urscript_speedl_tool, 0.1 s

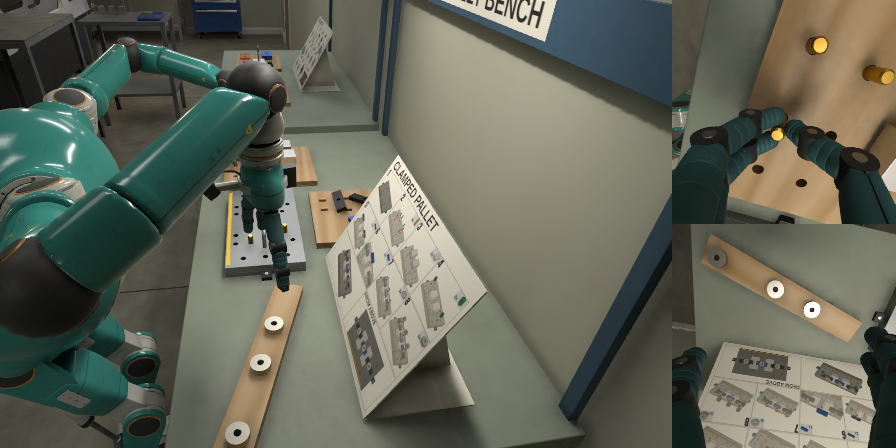R -89 403 520, 0 100 0, -40 0 92, 126, tips 0 -75 146, 12 74 147, -12 74 147. L -296 615 1262, -1 100 0, 87 0 49, 1, tips 0 9 146, 12 -8 147, -12 -11 147. Base. Camera 663, 2 56 83, 100 -3 0

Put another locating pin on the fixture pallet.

speedl(in_tool([0.000, 0.000, 0.000, 0.00, 0.00, 0.00]), a=5) # right
rq_move(0) # right
set_thumb([0.000, 0.000, 0.000]) # right
set_index([0.000, 0.000, 0.000]) # right
set_middle([0.000, 0.000, 0.000]) # right
speedl(in_tool([-0.033, 0.002, -0.197, 0.00, 0.00, 0.22]), a=5) # left
rq_move(255) # left
set_thumb([0.000, 0.000, 0.000]) # left
set_index([0.000, 0.000, 0.000]) # left
set_middle([0.000, 0.000, 0.000]) # left
set_base([0.000, 0.000, 0.00])
